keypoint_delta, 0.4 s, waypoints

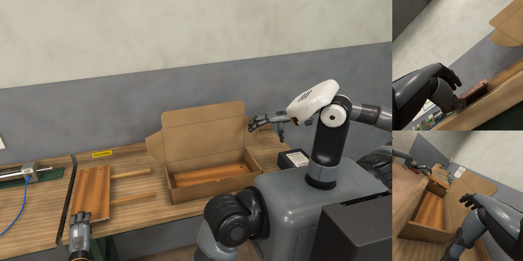R 273 632 1026, -37 93 4, -92 -37 10, 96, tips 16 -29 114, 31 122 113, 6 123 115, -20 123 111. L -446 789 716, -23 37 90, 9 93 -36, 31, tips 17 -23 124, 26 -71 125, 6 -71 124, -15 -72 121. Base. Camera 1688, -3 50 87, 100 5 0

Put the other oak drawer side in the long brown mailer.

R500500500t500500500i500499500m500500500r500500500 L490505533501503499500495502t500500500i500500500m500500500r500500500 B500500500
